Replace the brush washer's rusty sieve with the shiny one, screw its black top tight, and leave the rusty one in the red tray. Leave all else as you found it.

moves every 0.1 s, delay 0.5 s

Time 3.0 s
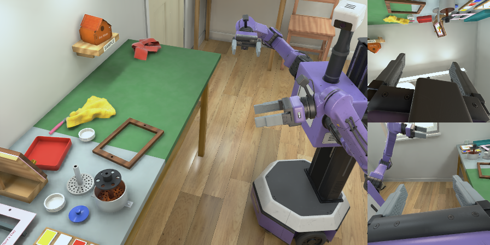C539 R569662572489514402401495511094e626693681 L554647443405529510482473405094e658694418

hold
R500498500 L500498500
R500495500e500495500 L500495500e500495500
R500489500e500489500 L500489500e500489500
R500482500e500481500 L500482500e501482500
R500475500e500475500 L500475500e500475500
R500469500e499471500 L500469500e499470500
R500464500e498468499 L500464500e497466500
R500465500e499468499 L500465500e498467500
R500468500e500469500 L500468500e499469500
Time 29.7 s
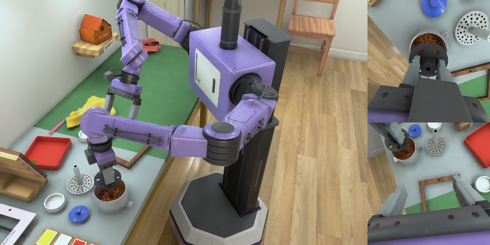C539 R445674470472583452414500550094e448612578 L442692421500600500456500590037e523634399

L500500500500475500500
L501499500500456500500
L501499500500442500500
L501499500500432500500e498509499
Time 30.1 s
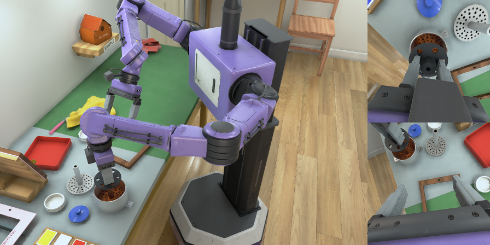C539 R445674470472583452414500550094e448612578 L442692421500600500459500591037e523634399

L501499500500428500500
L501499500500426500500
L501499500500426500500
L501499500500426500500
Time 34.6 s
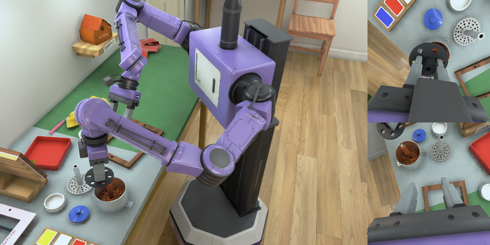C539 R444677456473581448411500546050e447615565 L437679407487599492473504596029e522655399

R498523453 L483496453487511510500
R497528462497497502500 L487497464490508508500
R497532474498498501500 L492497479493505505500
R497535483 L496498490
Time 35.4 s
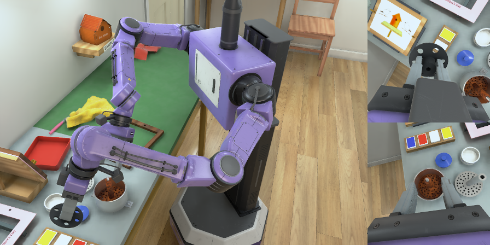C539 R443688424476576439407500536050e451630538 L426677375460588474495526596029e526658397

hold
hold
R500500500
hold
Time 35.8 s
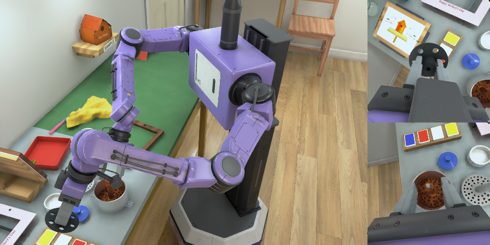C539 R442698420477575439406500535050e451636535 L425676374458587473496528596029e526658397

R500500500500500500460
R500500500500500500460
R500500500500500500460
R500500500500500500483
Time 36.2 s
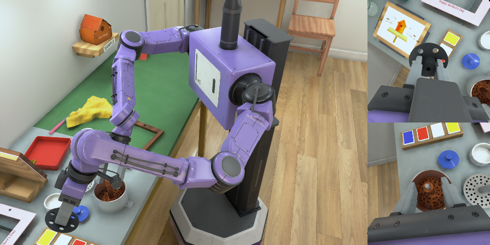C539 R442700420477575438406500535050e451636534 L425676374458587473496528596029e526658397

hold
L500500500
R500494501
R500483501
R499469501
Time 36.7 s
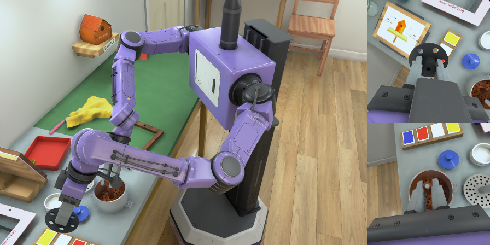C539 R442700419477575438406500535017e451637534 L425676374458587473496528596029e526658397

R500456500
R500447500
R501443500
R499442501
R498443502500502500500
R488450509500506500500
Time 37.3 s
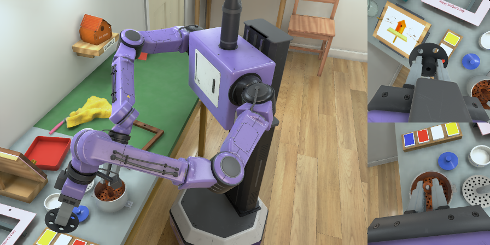C539 R442693420477575439406500535017e451633535 L425676374458587473496528596029e526658397

R472463521501511500500
R456478532501514499500
R445490540501514499500
R441497543501513499500
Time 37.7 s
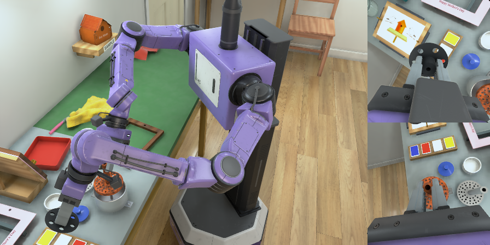C539 R442677420477575439406500535017e453625537 L425676374458587473496528596029e526658397

R440502544501512500500
R440504544500511500500
R440507544500510500500
R440509544500510500500
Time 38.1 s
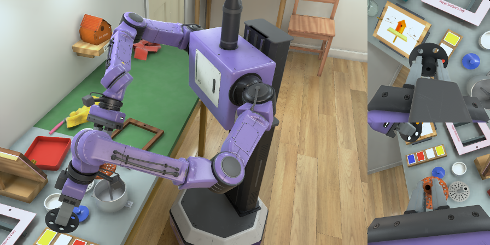C539 R433666426470576442411500545017e452620543 L425676374458587473496528596029e526658397

R441511544500510500500
R441513543500510501500
R442515543500510501500
R442518543500511501500
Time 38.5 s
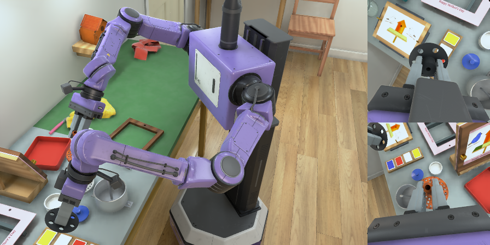C539 R414666439464576447417500556017e447621553 L425676374458587473496528596029e526658397

R443522543500511501500
R447528539499513501500
R455536534499514501500
R467540525499513501500
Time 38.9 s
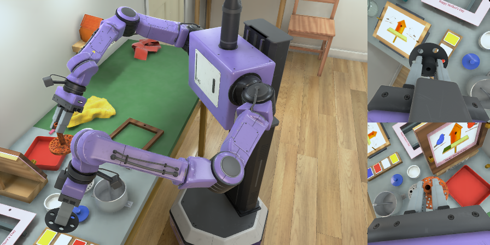C539 R395670453458576451424500565017e444624561 L425676374458587473496528596029e526658397

R481538515
R492529506
R498516502500502500500
hold
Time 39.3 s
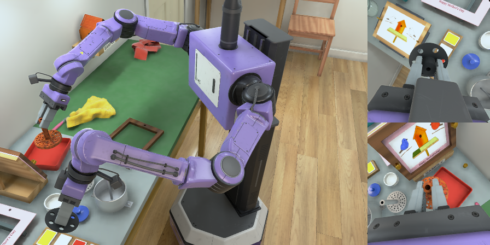C539 R376679467451576457434500575017e442629565 L425676374458587473496528596029e526658397

R501501500
hold
hold
R502506500
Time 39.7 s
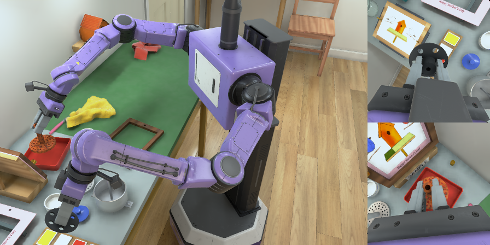C539 R371690471447575460440500580017e441634565 L425676374458587473496528596029e526658397

R503513500
R505521499
R505526499
R505525499
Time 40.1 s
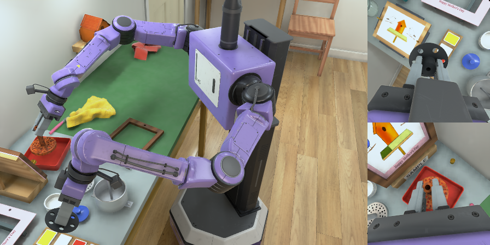C539 R371690471447575461440500580017e441634564 L425676374458587473496528596029e526658397

R504520500
R502512500
hold
hold
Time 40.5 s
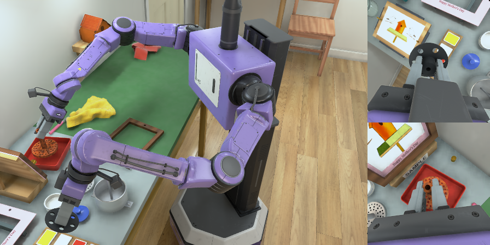C539 R372695470447575461440500580017e440636564 L425676374458587473496528596029e526658397

hold
hold
R500501500500500500540
R500501500500500500540
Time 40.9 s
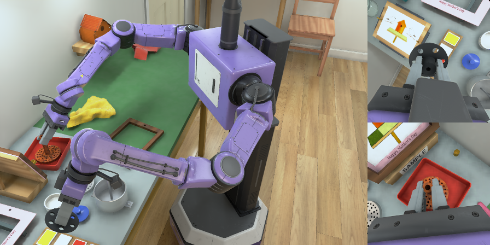C539 R373700470447575461440500580017e440638564 L425676374458587473496528596029e526658397

R500500500500500500527
hold
hold
hold
R500494500
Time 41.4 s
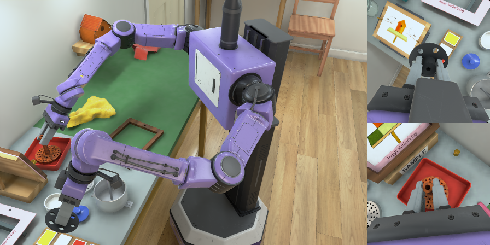C539 R373701470447575461440500580050e440638564 L425676374458587473496528596029e526659397

R500483500
R503469498500498500500
R508456493500496500500
R519453483500493500500
R533458471500491500500
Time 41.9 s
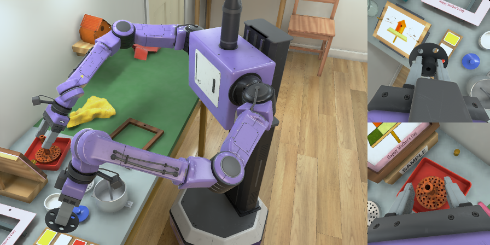C539 R373701470447575461440500580062e440638564 L425676374458587473496528596029e526658397

R545469460500490500500
R552480453500490500500
R555489451500490500500
R556494450500491500500
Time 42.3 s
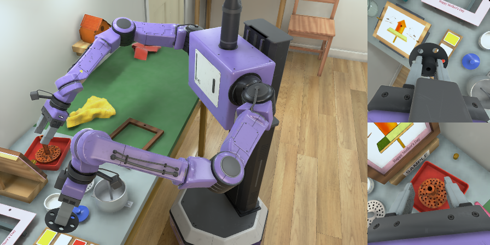C539 R375689469448575459438500578062e441633565 L425676374458587473496528596029e526658397

R556500450500490500500
R555506451500490500500
R548512458500490500500
R536516468499490500500
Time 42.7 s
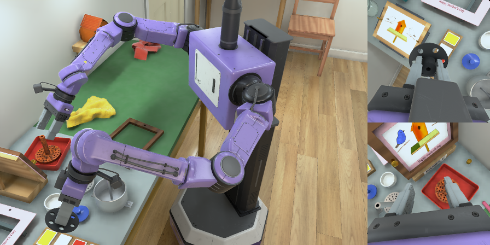C539 R387681457452575455431500572062e443628559 L425676374458587473496528596029e526658397

R523515480499492500500
hold
R505505497
hold
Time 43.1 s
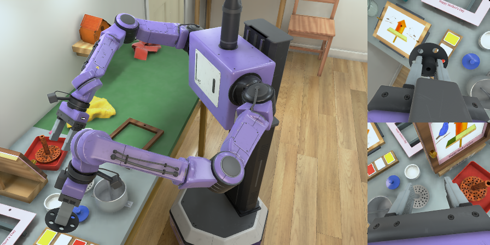C539 R405681442457575450423499564062e446628549 L425676374458587473496528596029e526658397

hold
hold
hold
hold
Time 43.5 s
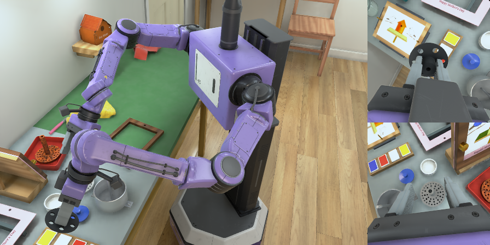C539 R412686435462575446419500558062e446631546 L425676374458587473496528596029e526658397

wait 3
R499508501
R499518501
R499531501
R499539500
R499538500
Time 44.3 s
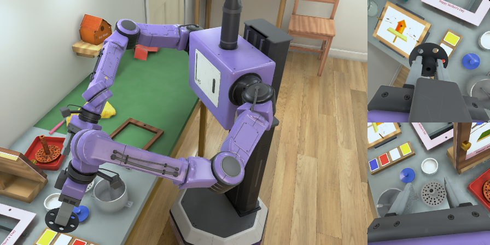C539 R413686435462575446418500558062e446631546 L425676374458587473496528596029e526658397

R500532500
R500519500
hold
hold
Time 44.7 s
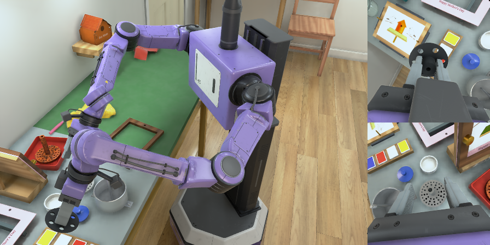C539 R412693435462575446418500558062e446634546 L425676374458587473496528596029e526658397

hold
hold
R500500500500500500460
R500500500500500500460
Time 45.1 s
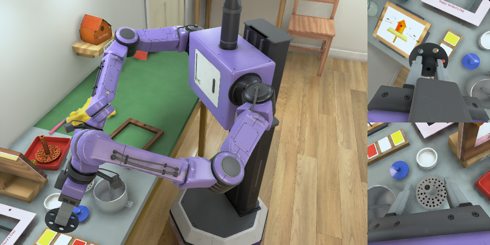C539 R412702435462575446418500558062e445638545 L425676374458587473496528596029e526658397

R500500500500500500460
R501500500500500500478
hold
hold
R500494501
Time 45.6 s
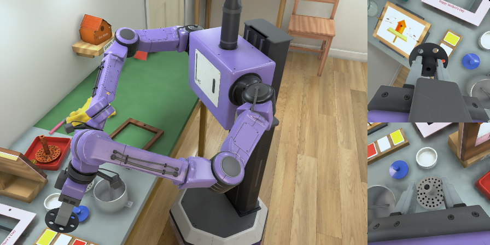C539 R412702435462575446418500558023e445638545 L425676374458587473496528596029e526658397

R500484501
R499469500
R500456500
R502446499500499500500
R505440498500497500500
R514441493500494500500
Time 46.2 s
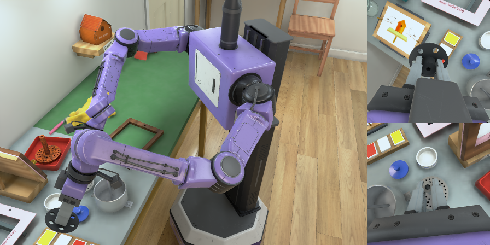C539 R412701435462575446418500558017e445638545 L425676374458587473496528596029e526659397

R528444486500492500500
R542453478500490500500
R554462473500489500500
R559476469500488500500
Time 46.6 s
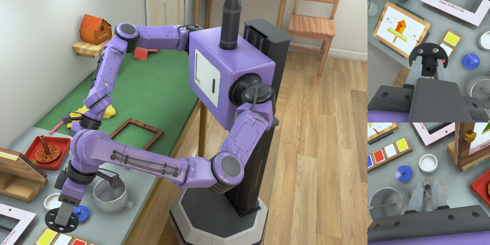C539 R412686435462575446418500557017e446631546 L425676374458587473496528596029e526658397

R560489469500488500500
R551503474500488500500
R536514483499490500500
R520518491
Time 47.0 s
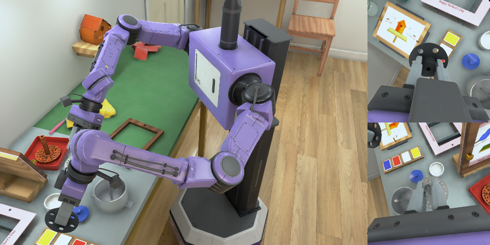C539 R421671430467575443414500550017e449624544 L425676374458587473496528596029e526658397

hold
hold
hold
hold
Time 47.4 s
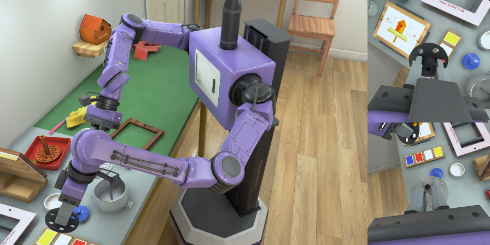C539 R439668421474575440408499539017e453623538 L425676374458587473496528596029e526658397

hold
R500503501
R499506500
R500508500
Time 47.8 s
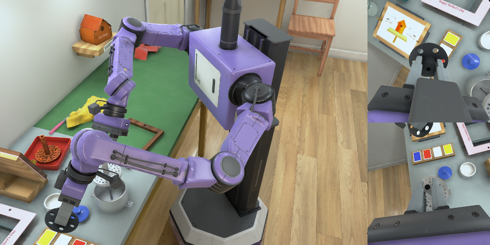C539 R442672420477575438406500535017e452625538 L425676374458587473496528596029e526658397

R500508500e501499499
Re501499499
R500503501 Le501497499
hold
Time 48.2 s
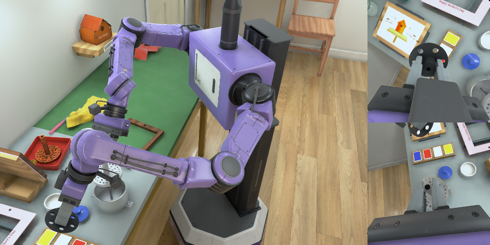C539 R442673420477575438406500535017e452625538 L425676374458587473496528596029e526658397

hold
hold
hold
R500508500
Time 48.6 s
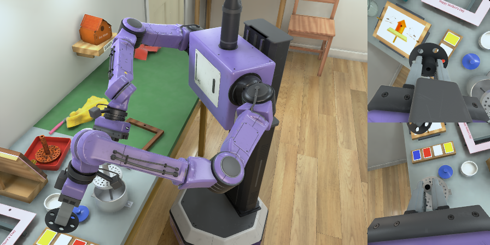C539 R442675419477575438406500535017e453625537 L425676374458587473496528596029e526658397

R500517500
R501529500
R500536501
R500542501
R500543501
